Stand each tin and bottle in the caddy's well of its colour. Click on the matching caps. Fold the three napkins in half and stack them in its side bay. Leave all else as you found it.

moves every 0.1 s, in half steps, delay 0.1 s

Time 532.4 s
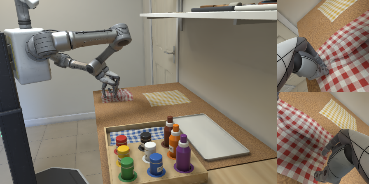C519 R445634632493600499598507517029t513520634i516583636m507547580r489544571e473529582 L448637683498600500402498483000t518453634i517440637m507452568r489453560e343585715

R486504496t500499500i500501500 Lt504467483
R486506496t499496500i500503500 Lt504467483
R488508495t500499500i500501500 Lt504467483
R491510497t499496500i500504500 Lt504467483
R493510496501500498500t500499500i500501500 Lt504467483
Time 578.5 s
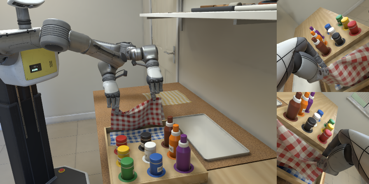C519 R470611507502600491520491402000t518546633i517561635m507548567r489547560e421518477 L515598518502600491480509598000t518454633i518440636m507452568r489454560e477559629

Rt503526487 Lt503472486
Rt503526487 Lt503472486
Rt503526487 Lt503472486
Rt503526487 Lt503472486
Rt503526487 Lt503472486
Rt503526487 Lt503472486
Rt503526487 Lt503472486
Rt503526487 Lt503472486
Rt503526487 Lt503472486
Rt503526487 Lt503472486
Rt503526487 Lt503472486
Rt503526487 Lt503472486
Rt503526487 Lt503472486
R498502499t503526487 L498504501t503472486
R498508499t503526487 L498510501t503472486
R499512496t503526487 L498514501t503472486
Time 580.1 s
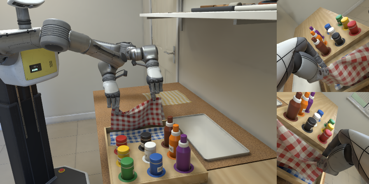C519 R470611507502600491520491402000t518546633i517561635m507548567r489547560e421519477 L515599519502600491480509598000t518454633i518440636m507452568r489454560e477559629

R499514496t503526487 L498518499t503472486
R500514494t503526487 L498518494t503472486
R499514490t503526487 L499518490t503472486
R499512488t503526487 L500516485t503472486
R500512487t503526487 L501514483t503472486
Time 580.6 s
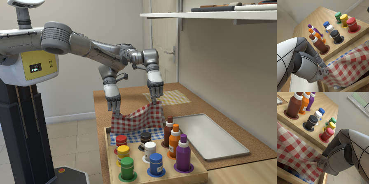C519 R471615506502600491520491402000t518546633i517561635m507548567r489547560e422521477 L515604518501600491480509598000t518454633i518440636m507452568r489454560e477562628

R500510487t503526487 L502512485t503472486
R499510488t503526487 L500512485t503472486
R499506490t503526487 L499510488t503472486
R498504492t503526487 L500506492t503472486
Rt503526487 L498502494t503472486
